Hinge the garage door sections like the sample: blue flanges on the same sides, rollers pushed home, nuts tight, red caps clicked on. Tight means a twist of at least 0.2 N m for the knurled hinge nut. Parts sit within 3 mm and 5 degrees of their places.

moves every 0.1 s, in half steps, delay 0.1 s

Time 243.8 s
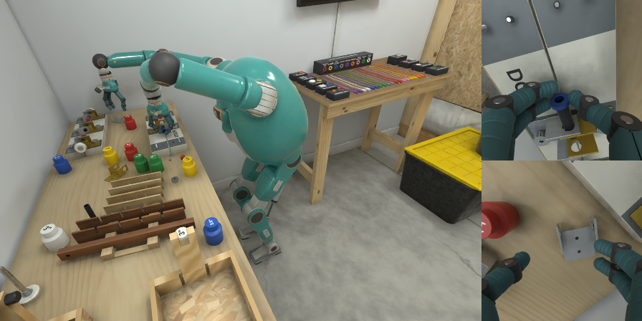C535 R328622567500600499408500539072t500455645i512544647m488545646e394572600 L405629505493598518400495492014t500515645i512488645m488481647e446545436

L495498513
L492500518
L492500518
L493502517
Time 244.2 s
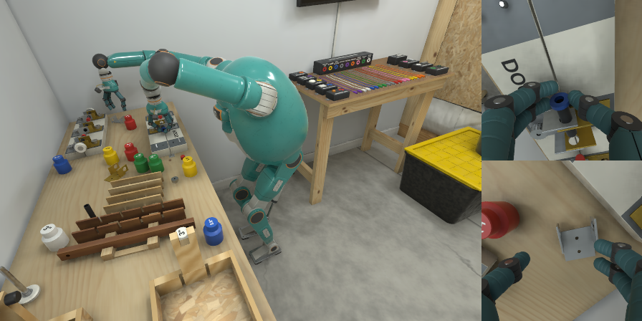C535 R328622567500600499408500539072t500455645i512544647m488545646e394572600 L404629509493598518400495492014t500515645i512488645m488481647e445545438

L494500515
L496500509
hold
hold
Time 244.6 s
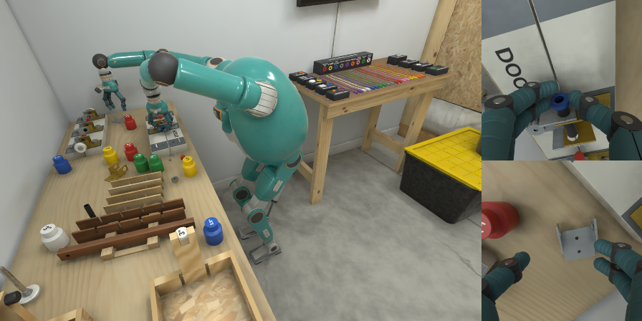C535 R328622567500600499408500539072t500455645i512544647m488545646e394572600 L403629511493598518400495492014t500515645i512488645m488481647e444546440

L500500500t500496499m500509497
hold
hold
hold
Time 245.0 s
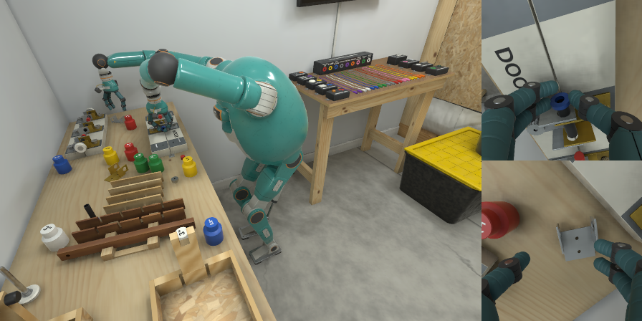C535 R328622567500600499408500539072t500455645i512544647m488545646e394572600 L403629511493598518400495492014t500516646i512488645m488482647e444546440

hold
L499500502498504499500
L497500501497506501500
L496500505497504501500
L497500507
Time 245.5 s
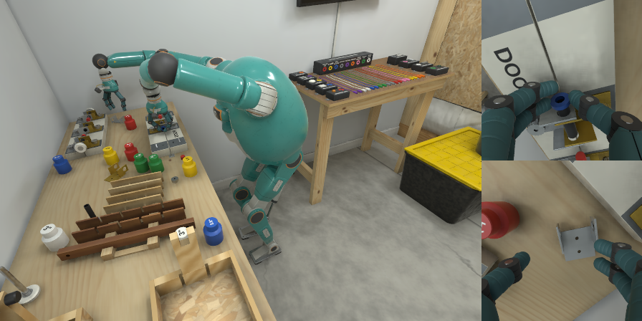C535 R328622567500600499408500539072t500455645i512544647m488545646e394572600 L403629511493598517400494494014t500516646i512488645m488482647e443546441

L496500509
L497500507
L498500506
hold
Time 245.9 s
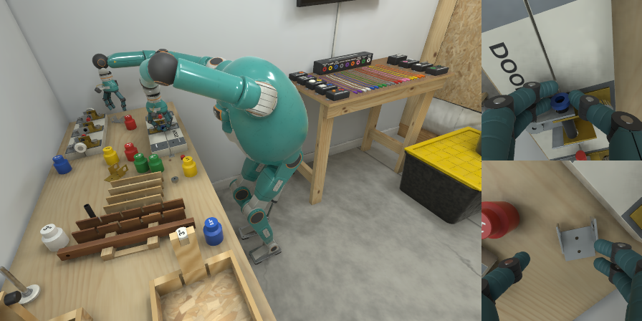C535 R328622567500600499408500539072t500455645i512544647m488545646e394572600 L402629513494598516400494495014t500516646i512488645m488482647e443546443

hold
hold
Lt500497499m500504499
Lt500499500m500501500
Lt500502500i500498500m500498500
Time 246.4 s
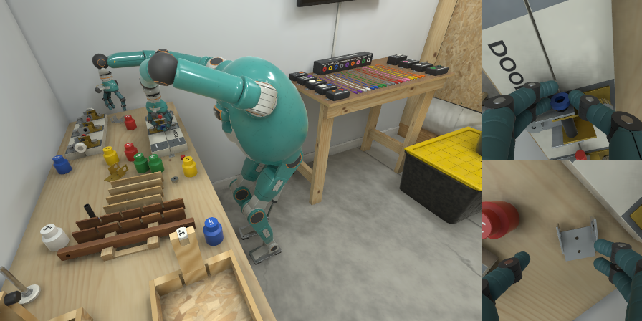C535 R328622567500600499408500539072t500455645i512544647m488545646e394572600 L402629513493598516400494495015t500516646i512488645m488481647e443546443

L500498500t500503500i500497500m500497500
Lt500504499i500495500m500496499
Lt500506500i500493501m500495500
Li500493501m500498500
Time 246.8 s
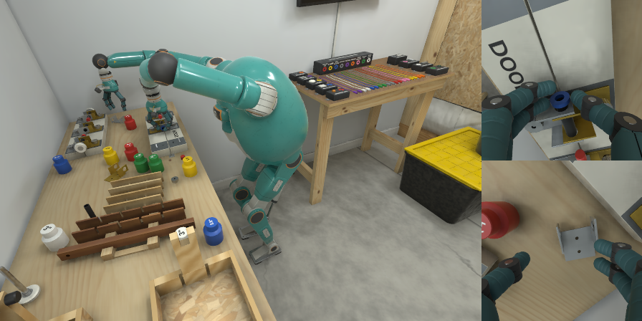C535 R328622567500600499408500539072t500455645i512544647m488545646e394572600 L402629513493598516400494495023t500521645i512484645m488478647e443546443

Li500494501m500499500
Li500496501
hold
hold
Li500499500
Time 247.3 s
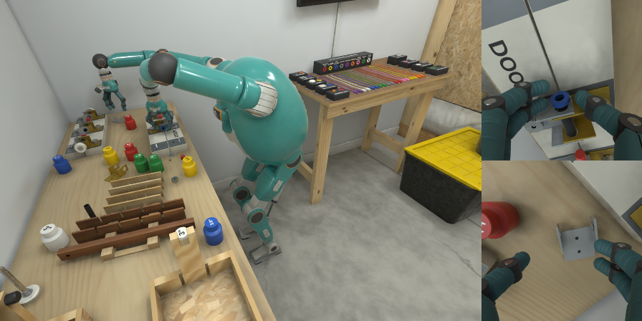C535 R328622567500600499408500539072t500455645i512544647m488545646e394572600 L402629513493598516400494495029t500524646i512478647m488477647e443546443

L502500494
L505502487
L511500485
L517498485
L525496493
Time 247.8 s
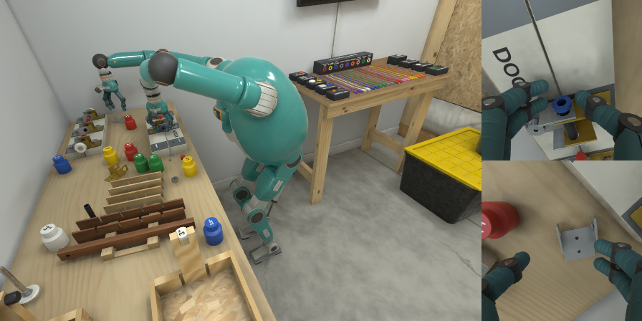C535 R328622567500600499408500539072t500455645i512544647m488545646e394572600 L404629510493598516400494495030t500524646i512477646m488477647e444545440

L534492506
L529492514
L510496517
L498500516
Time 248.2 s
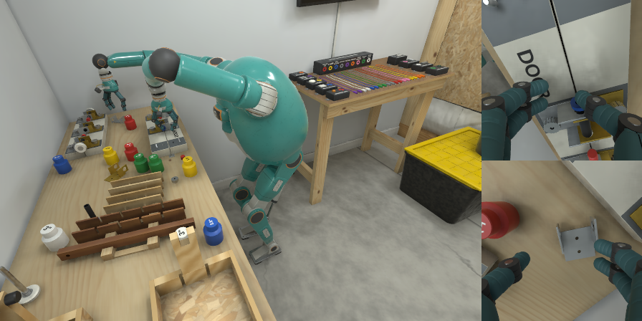C535 R328622567500600499408500539072t500455645i512544647m488545646e394572600 L410628512493598516400494495030t500524646i512477646m488477647e445543440

L494500515
L495500511
L498500506
L500500500
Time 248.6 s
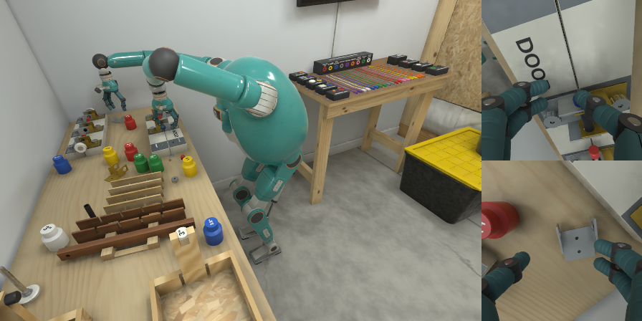C535 R328622567500600499408500539072t500455645i512544647m488545646e394572600 L409628514494599516400494495029t500523646i512477646m488477647e445543442

L502500496t500501500
L502500494
hold
hold
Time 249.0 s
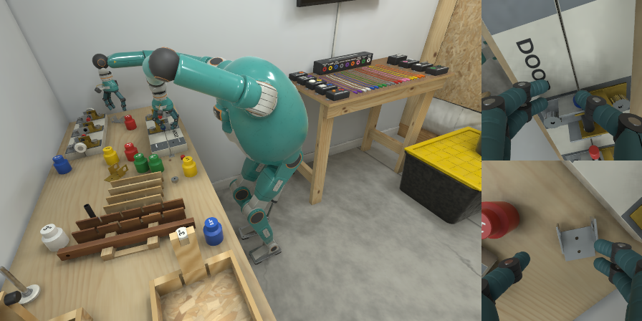C535 R328622567500600499408500539072t500455645i512544647m488545646e394572600 L409628513493598516400494495030t500524646i512477646m488477647e445543442

hold
R489504515 L491476481500504500500t500508500i500492500m500492500
R481508531502502501500 L478454459497510501500t500516500i500483500m500484500
R483516532 L458460429494518500500t500516500i500483500m500484500
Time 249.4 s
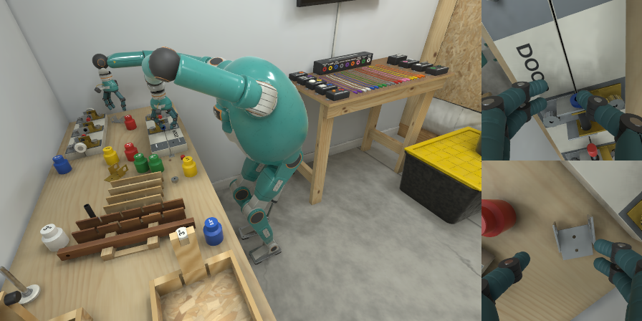C535 R326623570500600500408500540072t500455645i512544647m488545646e394572600 L407623509493599516400494498043t500531646i512471647m488471647e447542438

R486522523 L446480406492524499500e509514456
R491516511 L438490392491526501500
R497504503 L439492391491526501500i500498500
L441494391491528501500
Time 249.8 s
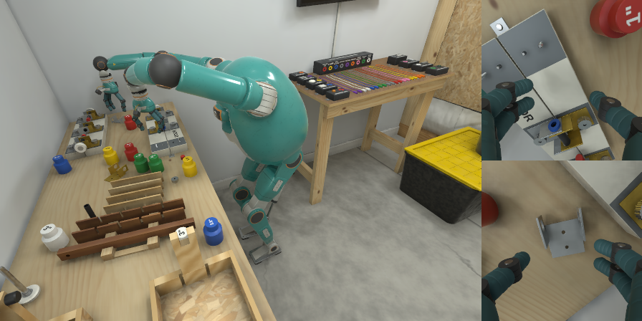C535 R324626573500600500408500540072t500455645i512544647m488545646e394574599 L393619485497599511402495520064t500541646i512460647m488460647e448547429

L438492392491528501500
L438492392489528500500
L439494395490528498500
L439494395492528499500
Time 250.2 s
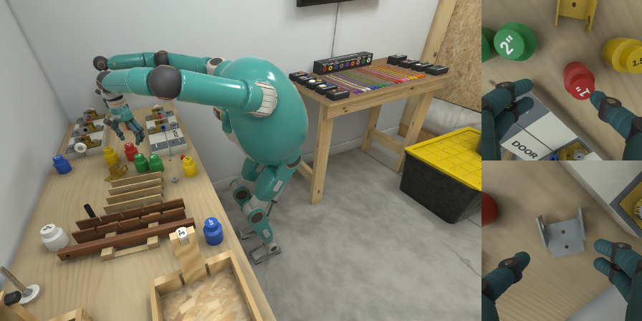C535 R324626573500600500408500540072t500455645i512544647m488545646e394574599 L379617461499600505408497540064t500541646i512460647m488460647e447553425

L440498398492528499500
L449518410492526499500
L460536429492524499500
L478528459
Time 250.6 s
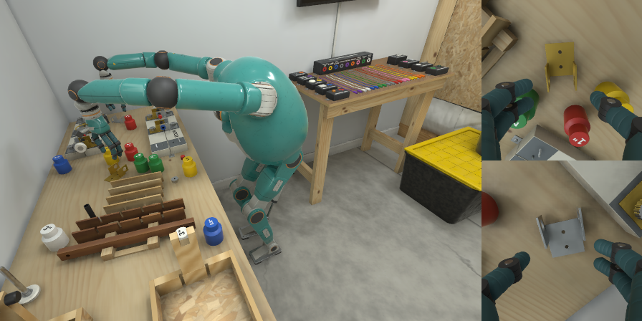C535 R324626573500600500408500540072t500455645i512544647m488545646e394574599 L370621445501600501416500555064t500541646i512460647m488460647e442561428

L493510486497504501500
hold
hold
hold
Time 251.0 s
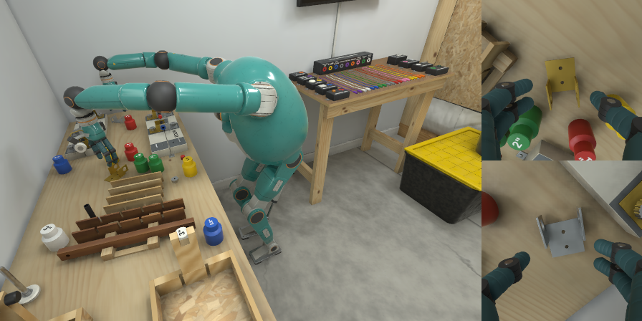C535 R324626573500600500408500540072t500455645i512544647m488545646e394574599 L369622443501600500417501556064t500541646i512460647m488460647e442562429

hold
R498518499
R496536500
R496542500501500498500
R496536498
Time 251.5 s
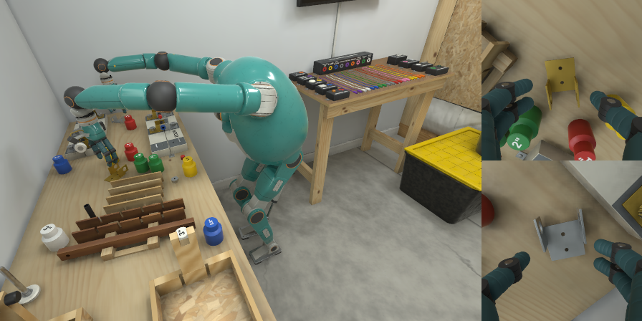C535 R323631573500600500408500540072t500455645i512544647m488545646e393576599 L369622443501600500417501556064t500541646i512460647m488460647e442562429

R498532499500498500500
R500528500
R500516500
R500506500
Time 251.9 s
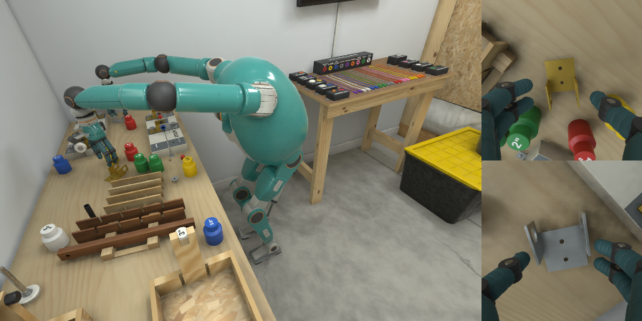C535 R323638573500600500408500539072t500455645i512544647m488545646e393579599 L369622443500600500417501556064t500541646i512460647m488460647e442562429

hold
hold
Rt500509500i500492500m500491500
Rt500512500i500488500m500488500
Rt500512500i500488500m500488500
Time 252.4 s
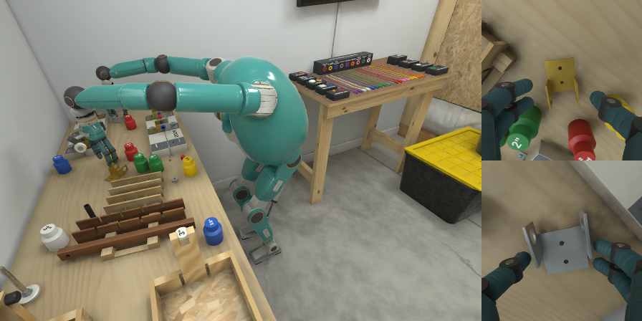C535 R323638573500600500408500539057t500463645i512537647m488537647e393579599 L369622443501600500417501556064t500541646i512460647m488460647e442562429

Rt500501500i500499500m500499500
Rt500505499i500496499m500498499
Rt500511498i500491499m500494499
Rt500516496i500487497m500490498
Ri500487498
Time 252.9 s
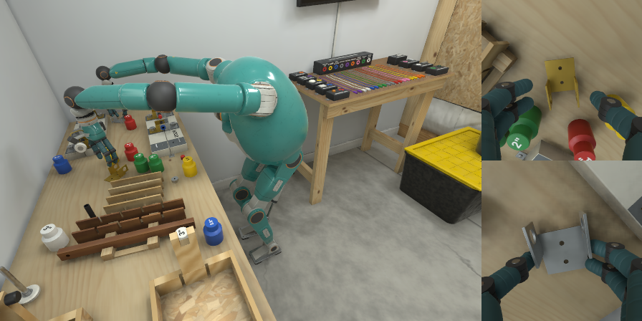C535 R323638573500600500408500539052t500465645i512537647m488532646e393579599 L369622443501600500417501556064t500541646i512460647m488460647e442562429

R500478500500502500500t500516497i500482497m500491499
R500440500500506500500i500480497
R507404494500512500500i500479496e506454496
R520386482500518500500t500514497i500478496m500497500e506442496
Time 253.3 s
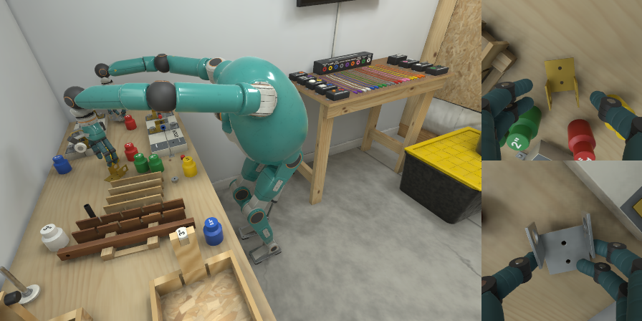C535 R324626572500600500410500543045t500468645i512539647m488522644e393574598 L369622443501600500417501556064t500541646i512460647m488460647e442562429

R543398464500522500500e513452512
R569432442500524500500
R587468425501524498500
R592488419500522500500
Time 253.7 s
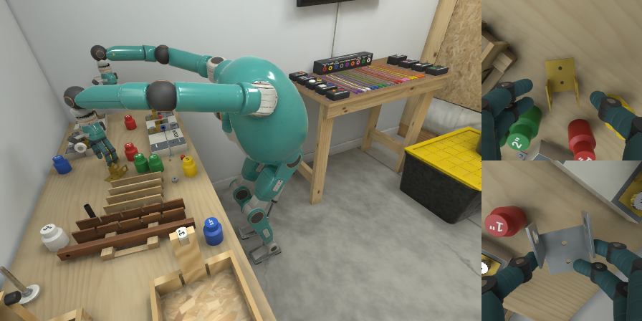C535 R337611561500600501419500558044t500468645i512539647m488520644e397566603 L369622443501600500417501556064t500541646i512460647m488460647e442562429

R597500417498524499500
R598502415499524497500
R598502415499524497500e497492490
R599504413499524497500e493488480
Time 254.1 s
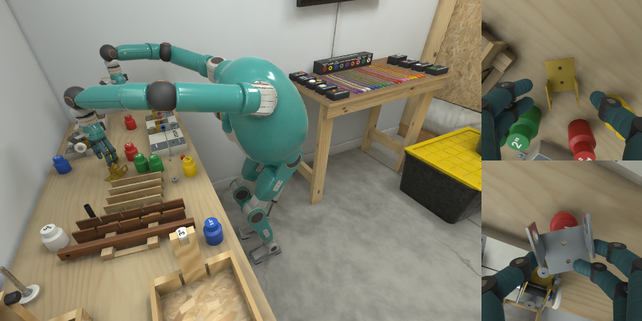C535 R355611545500600501428500570044t500468645i512539647m488520644e398565604 L369622443501600500417501556064t500541646i512460647m488460647e442562429

R597502417498524499500e490488472
R598500415498524499500e486490462
R598502415500524500500e483490452
R598502415501526498500
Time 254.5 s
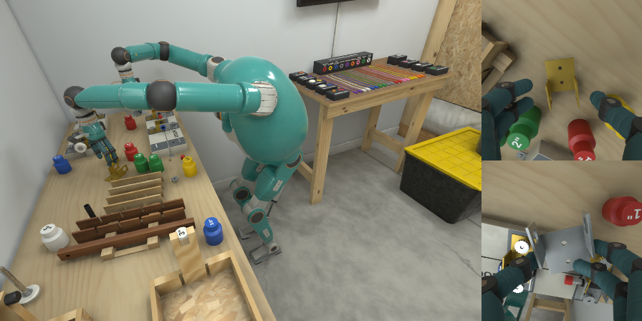C535 R379611524500600500444499583044t500468645i512539647m488520644e395562596 L369622443501600500417501556064t500541646i512460647m488460647e442562429

R598502415499526497500
R595500416498524499500
R597502417498524499500
R597502417500524500500e493482406
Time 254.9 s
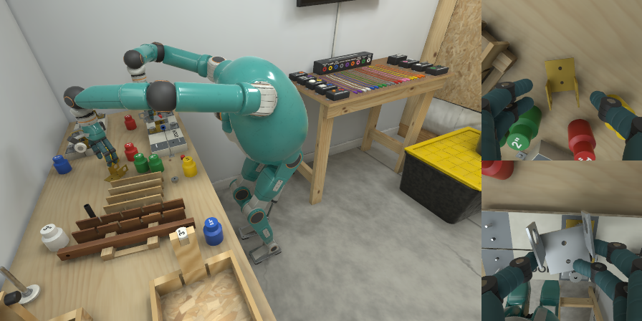C535 R397612508500600500457500590044t500468645i512539647m488520644e391560580 L369622443501600500417501556064t500541646i512460647m488460647e442562429

R594508418500524500500e498482404
R588516422500524500500e504490402
R570532440499520497500e505502420
R540552467499514497500e499516454
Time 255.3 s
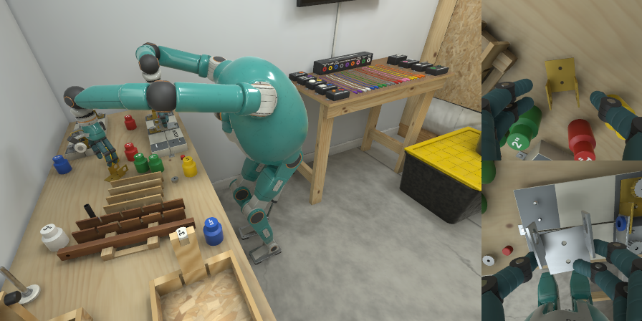C535 R417615491500600501474499596044t500468645i512539647m488520644e391558559 L369622443501600500417501556064t500541646i512460647m488460647e442562429

R514550486498510499500
R503526497
hold
R500498500
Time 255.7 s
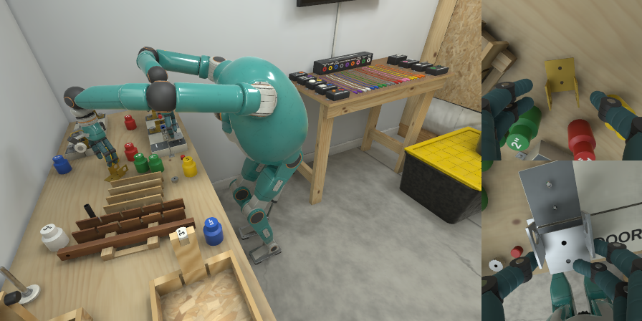C535 R421622488501600500480500598044t500468645i512539647m488520644e391561557 L369622443501600500417501556064t500541646i512460647m488460647e442562429

L500500500
R498502499
R500506496504498502500
R500508496
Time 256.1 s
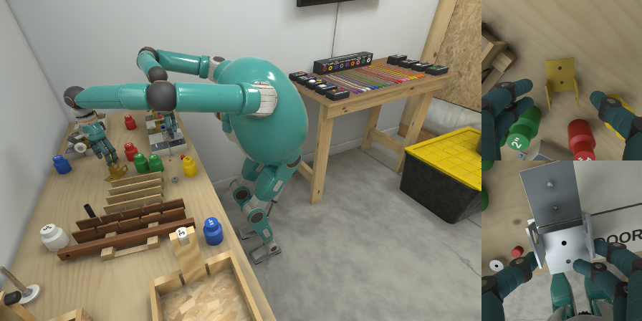C535 R421623488500600501479499598044t500468645i512539647m488520644e391561556 L369622443501600500417501556064t500541646i512460647m488460647e442562429

R499508497
R500510500
R500510500
R500510500
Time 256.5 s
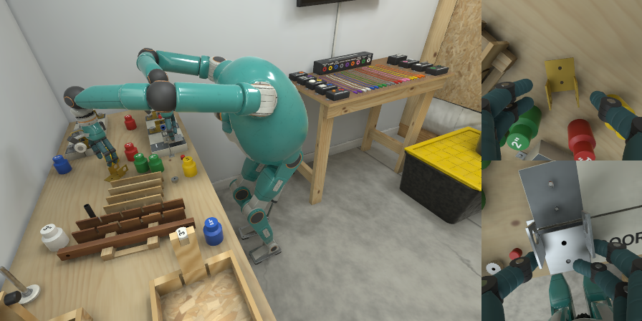C535 R421625487500600501479499598044t500468645i512539647m488520644e391562555 L369622443501600500417501556064t500541646i512460647m488460647e442562429

R500510500
R500510500
R500508500
R500508500
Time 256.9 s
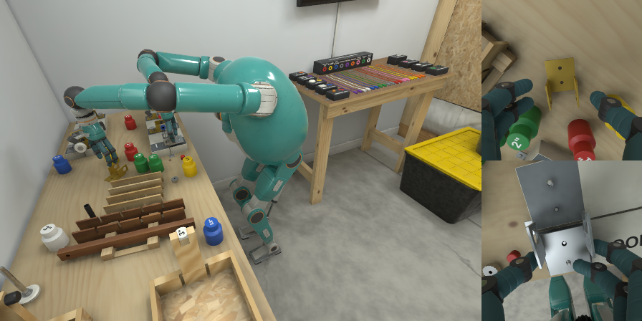C535 R421627487500600501479499598044t500468645i512539647m488520644e391563555 L369622443501600500417501556064t500541646i512460647m488460647e442562429

R500510500
R500508500
hold
hold
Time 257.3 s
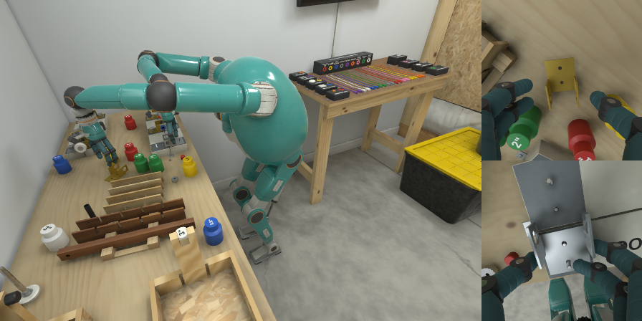C535 R421629487500600501479499598044t500468645i512539647m488520644e390564554 L369622443500600500417501556064t500541646i512460647m488460647e442562429

Rt500511498i500482497 L498516504500502500500
Rt500504499i500493499 L500528506
Rt500499500i500501500m500501500 L500524506500502500500
R501496498t500498500i500502500m500502500
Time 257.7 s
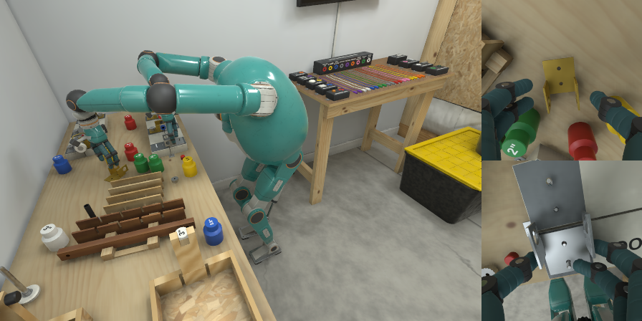C535 R421629487500600501479499598046t500467645i512541647m488520645e390564555 L369626444500600500418500557064t500541646i512460647m488460647e441564428

R503472497499496502500t500497500i500503500m500504500
R509446495497490501500t500496500i500503500m500505500
R519446491492470503500t500489500i500511500m500520502
R529460486488450504500t500489500i500509500m500520502
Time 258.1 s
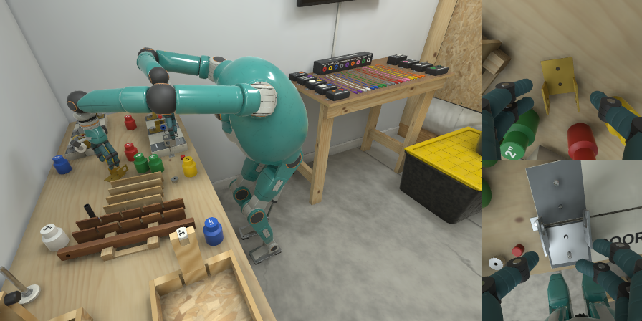C535 R423620486499600498468501595056t500463645i512545647m488527645e392560554 L369626444500600500418500557064t500541646i512460647m488460647e441564428

R533470483486442507500i500504499
R536474480485442509500i500497499m500509500
R538476481487440512500i500494500e508486486
R536476480487440512500e506486490
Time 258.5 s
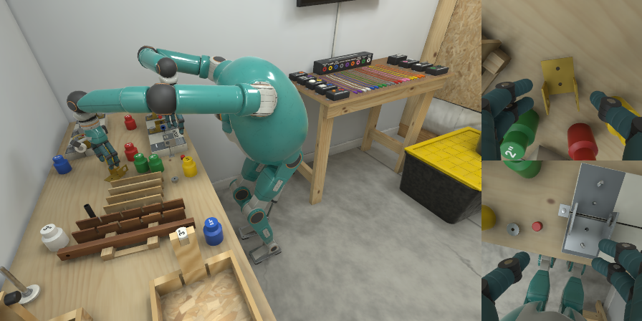C535 R431614481495599485427506568073t500454645i512546646m488544646e393558552 L369626444500600500418500557064t500541646i512460647m488460647e441564428

R536476480488442514500
R537478478487444516500
R538478481489444517500
R538478481490442520500
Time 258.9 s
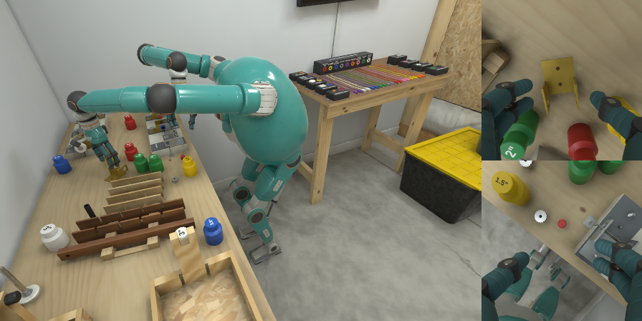C535 R439608477492596473405500530073t500454645i512544647m488544646e394556548 L369626444500600500418500557064t500541646i512460647m488460647e441564428

R536478480489444521500
R536478480489444521500
R536478480490446524500
R535478482492450525500e515478480
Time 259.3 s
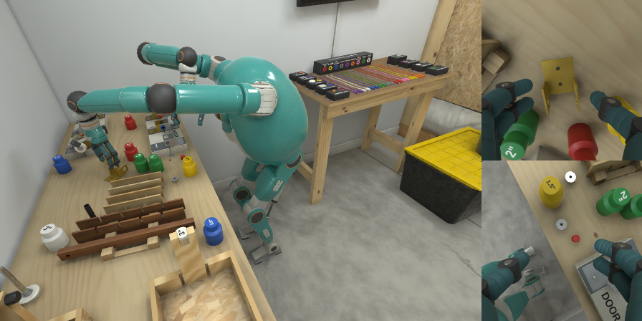C535 R447604472489592462402484490073t500454645i512544647m488544646e397553544 L368626444500600500418500557064t500541646i512460647m488460647e441564428

R522486488494468515500
R507496494498488506500
L500500500
hold
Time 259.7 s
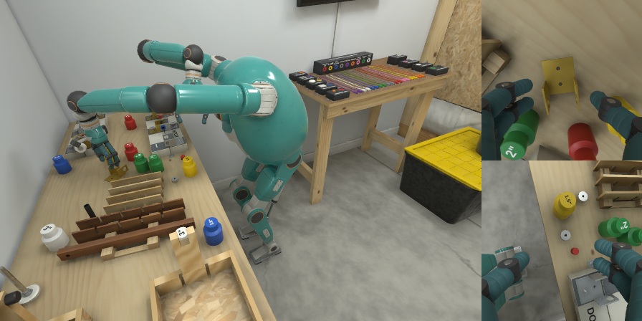C535 R449602471488590459404479481073t500454645i512544647m488544646e398551542 L369626444500600500418500557064t500541646i512460647m488460647e441564428

L500502500
L502516501
L502532501
L502538501502502501500
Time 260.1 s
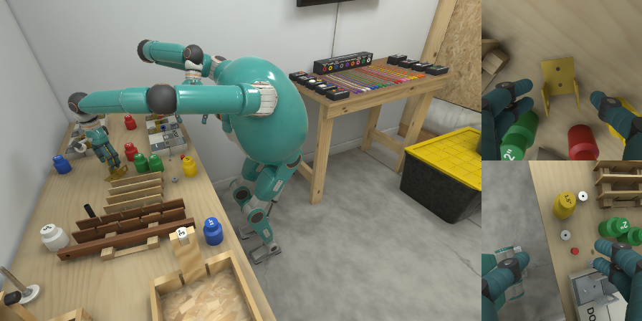C535 R449602471488590459404479481073t500454645i512544647m488544646e398551542 L369630444500600500418500557064t500541646i512460647m488460647e441565428

L501534503
L502530501
L500528500
L500516500
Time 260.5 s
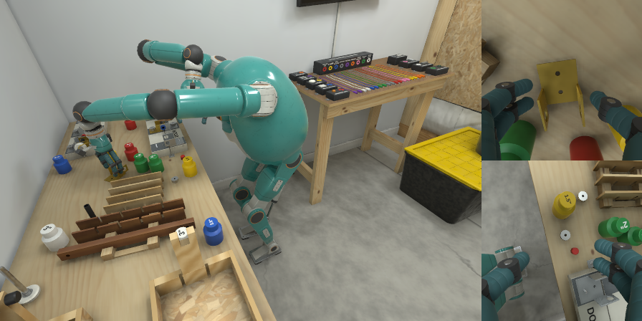C535 R449602471488590459404479481073t500454645i512544647m488544646e398551542 L369636444500600501419499558064t500541646i512460647m488460647e441569426

L500506500
hold
hold
Rt500509500i500492500m500491500 Lt500492500i500508500m500508500
Rt500512500i500488500m500488500 Lt500488500i500512500m500512500
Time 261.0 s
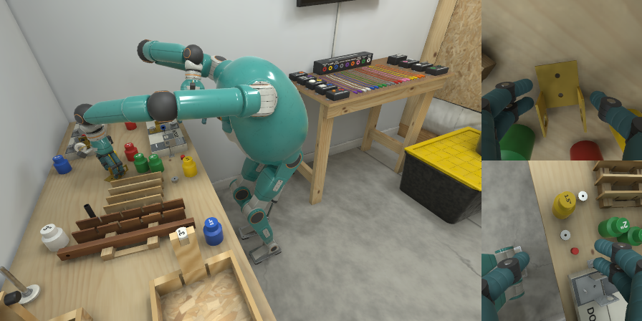C535 R449602471488590459404479481071t500456645i512543647m488543646e398551542 L369637444500600501419499558063t500540646i512461647m488461647e441569426

Rt500512500i500488500m500488500 Lt500488500i500512500m500512500
Rt500512500i500488500m500488500 Lt500498500i500501500m500502500
Rt500502500i500498500m500499500 Lt500496498i500502499m500504498
Rt500507499i500494499m500495499 Lt500489496i500505498m500509497
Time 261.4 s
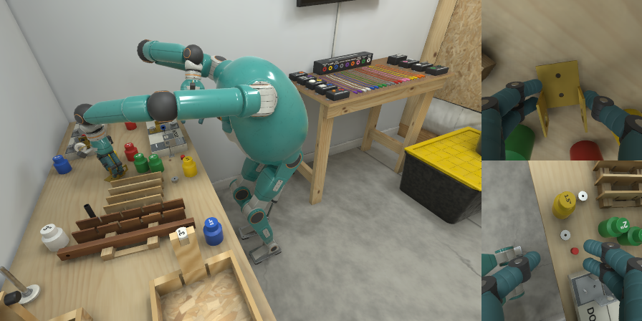C535 R449602471488590459404479481044t500469645i512530647m488530647e398551542 L369637444500600501419499558048t500533646i512469647m488467647e441569426

Rt500505500i500495500m500495500 Lt500484496i500510498m500512497
Rt500506499i500494499m500495499 Lt500486496
Rt500501500i500498500m500498500 Lt500485497i500508499m500517497
Rt500503500i500497500m500498500 Li500506499m500520496
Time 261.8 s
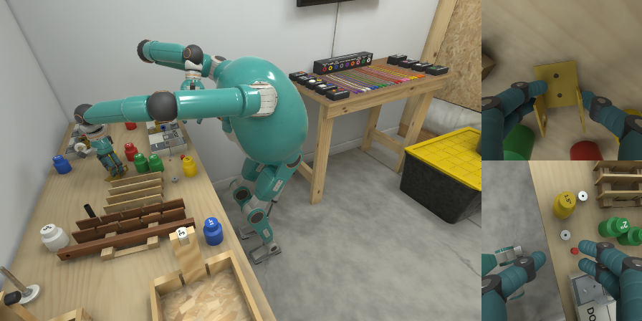C535 R449602471488590459404479481035t500474645i512526646m488526646e398551542 L369637444500600501419499558039t500528645i512479645m488465647e441569426

R496516494t500509498i500493498m500493499 L500480500500502500500
R489542485t500502500i500498500m500499500 L500448500500504500500t500486496i500503499m500521495
R488546482500502500500t500498501i500501501m500500501 L503418503499514502500e508450506
R493526491i500503501 L511398511500526500500
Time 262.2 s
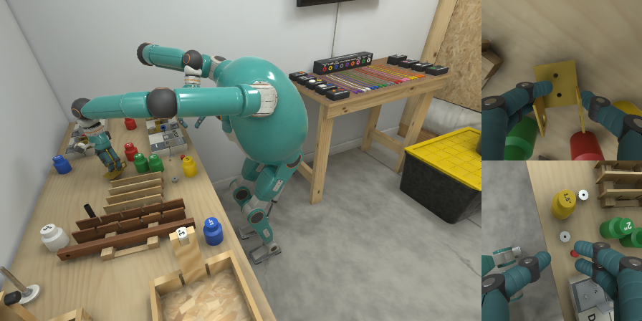C535 R447610468488591460404479481030t500476645i512524646m488524646e397556540 L369625445499600500423499564037t500528645i512483644m488465647e442564427

L529400529498534499500
Ri500501500 L548422552500536500500
Rt500499500 L564456570500536500500
L572486577500536500500
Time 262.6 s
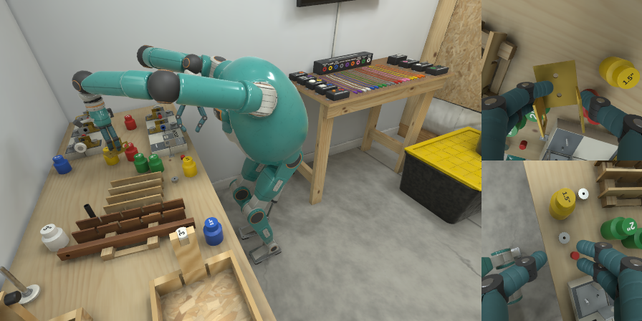C535 R447610468488591459404479482033t500474645i512525647m488525647e397556540 L381611457499600500443499582037t500528645i512483644m488465647e448552424

L578502584501536498500
L580506585501536498500
L578508584501536498500
L573508580501534498500e503484508
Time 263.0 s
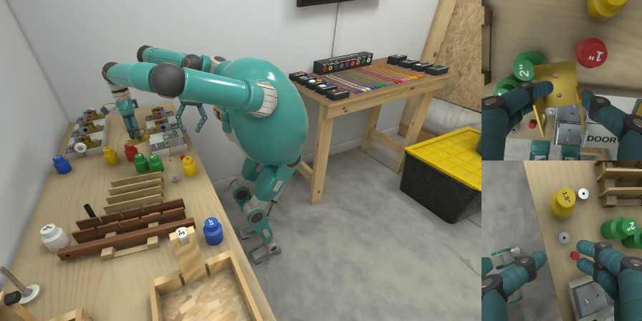C535 R447610468488591459404479482034t500474645i512525647m488525647e397556540 L396612472499600500464500593037t500528645i512483644m488465647e451548422

L561514568501528498500e500488511
L545524549500520500500e496496509
L526526526501512498500
L511512511
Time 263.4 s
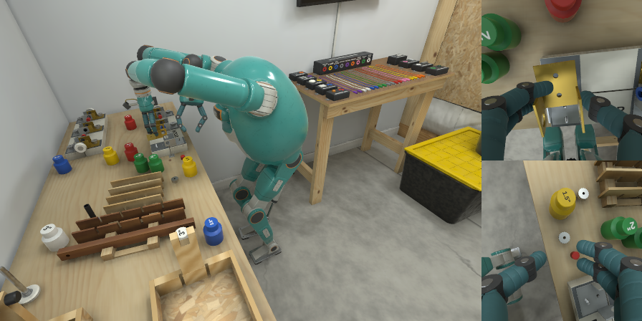C535 R447610468488590459404479482034t500474645i512525647m488525647e397556540 L406616483500600500479500598037t500528645i512483644m488465647e451547424

L502504501
hold
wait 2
L500500500500502500500
L501502503498504499500
